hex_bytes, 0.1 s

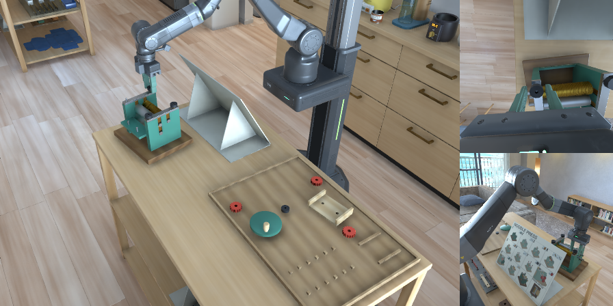R -308 893 1516, 0 100 0, 65 0 -76, 37. Base. Camera 1073, 0 63 78, 100 0 0

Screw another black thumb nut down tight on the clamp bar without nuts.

8008008007FE8047C99E7800800800
